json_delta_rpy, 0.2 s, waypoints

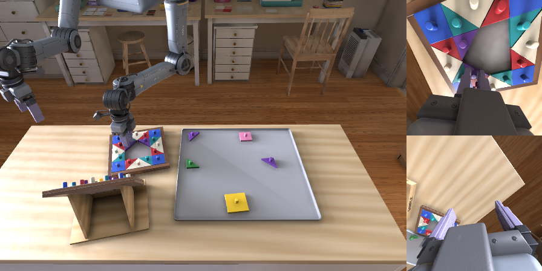R 581 -50 210, 0 0 -100, -16 -99 0, 94. L 422 213 40, 0 0 -100, 97 23 0, 20. Camera 952 838 788, -64 -34 -69, -45 89 -1

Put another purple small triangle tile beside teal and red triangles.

{"left": {"position": {"x": -0.5, "y": -0.2, "z": 5.5}}}
